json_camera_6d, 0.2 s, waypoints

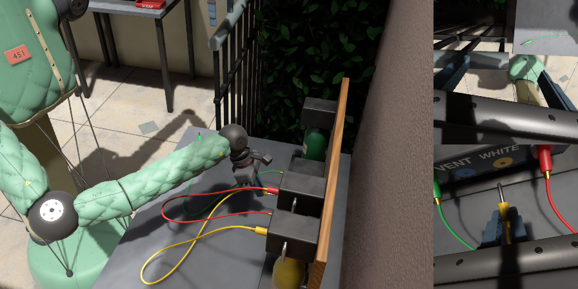R 135 142 1207, 43 76 49, -31 63 -71, 14. L 17 -434 1302, 3 75 66, -48 59 -65, 110. Base. Camera 993, -3 -75 -66
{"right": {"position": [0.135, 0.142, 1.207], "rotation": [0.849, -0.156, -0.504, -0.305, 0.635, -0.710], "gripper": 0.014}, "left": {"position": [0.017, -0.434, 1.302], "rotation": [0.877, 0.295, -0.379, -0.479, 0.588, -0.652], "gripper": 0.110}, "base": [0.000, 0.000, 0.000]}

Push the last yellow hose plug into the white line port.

{"right": {"position": [0.140, 0.150, 1.202], "rotation": [0.850, -0.155, -0.504, -0.306, 0.635, -0.710], "gripper": 0.000}, "left": {"position": [0.017, -0.434, 1.302], "rotation": [0.877, 0.295, -0.379, -0.479, 0.588, -0.652], "gripper": 0.110}, "base": [0.000, 0.000, 0.000]}
